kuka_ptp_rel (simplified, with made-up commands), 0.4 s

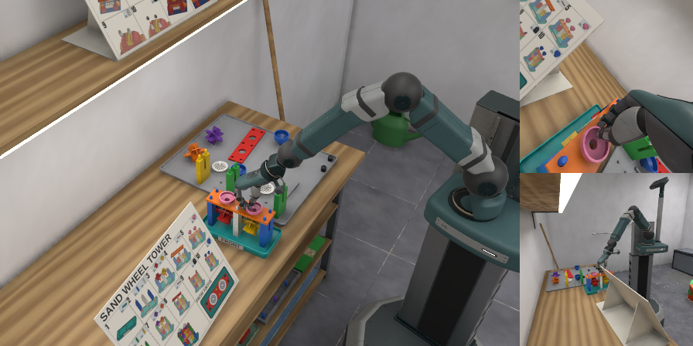R joints 58 43 96 3 3, 413 -530 148, 4 1 -100, 49 -87 1, 0, tips 15 41 124, 21 53 125, 4 53 126. Torso joints 674. Base. Camera 1292 290 1332, -56 -50 -66, -68 73 3

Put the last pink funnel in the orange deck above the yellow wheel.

PTP_REL {A1 0.00, A2 -0.04, A3 0.05, A4 -0.02, A5 0.00}
GRIP(13.0)
SET_thumb({thumb_x -0.1, thumb_y -7.0, thumb_z 0.4})
SET_index({index_x -0.1, index_y 10.1, index_z 0.2})
SET_middle({middle_x -0.1, middle_y 10.4, middle_z 0.4})
